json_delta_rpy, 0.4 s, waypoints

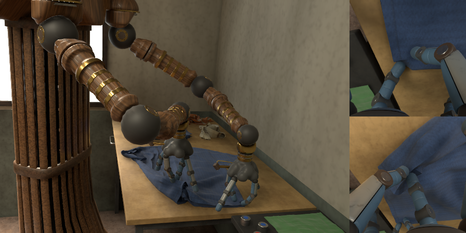R 450 16 883, 0 0 -100, 53 85 0, 0, tips 0 -11 182, 115 0 177, 0 8 183, -122 0 175. L 718 55 819, 0 0 -100, -89 46 0, 21, tips 0 20 179, 146 0 158, 0 -20 179, -142 0 161. Base. Camera 769 -1194 1484, -26 93 -26, 96 29 7

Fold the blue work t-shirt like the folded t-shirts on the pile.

{"right": {"position": {"x": 0.1, "y": -0.1, "z": 0.0}, "rotation": {"roll": -0.1, "pitch": 0.0, "yaw": 0.0}, "thumb": {"thumb_x": 0.0, "thumb_y": 38.9, "thumb_z": -29.2}, "index": {"index_x": 0.7, "index_y": 0.0, "index_z": -0.6}, "middle": {"middle_x": 0.0, "middle_y": -53.4, "middle_z": -43.4}, "ring": {"ring_x": -6.5, "ring_y": 0.0, "ring_z": -4.6}}, "left": {"position": {"x": -4.5, "y": 1.9, "z": -2.0}, "rotation": {"roll": 0.1, "pitch": 0.1, "yaw": 0.0}, "grip": 0.04, "thumb": {"thumb_x": 0.0, "thumb_y": -8.1, "thumb_z": 0.0}, "index": {"index_x": 0.5, "index_y": 0.0, "index_z": -0.6}, "middle": {"middle_x": 0.0, "middle_y": 6.4, "middle_z": -0.1}, "ring": {"ring_x": -3.8, "ring_y": 0.0, "ring_z": -3.7}}}
